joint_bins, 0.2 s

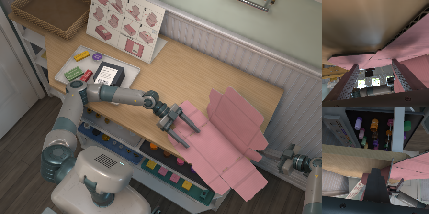R joints 76 64 -81 75 -36 74 -87, 639 -362 903, 8 86 -51, -100 9 -1, 0. L joints 65 35 -75 110 -76 38 -38, 537 -78 878, -4 -90 -42, 100 -5 0, 83. Torso joints 599. Base. Camera -110 -291 2224, 45 27 -85, 54 -84 2

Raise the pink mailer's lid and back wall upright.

127 128 129 125 128 130 126 0 128 128 128 128 128 128 128 166 128 128 128 128
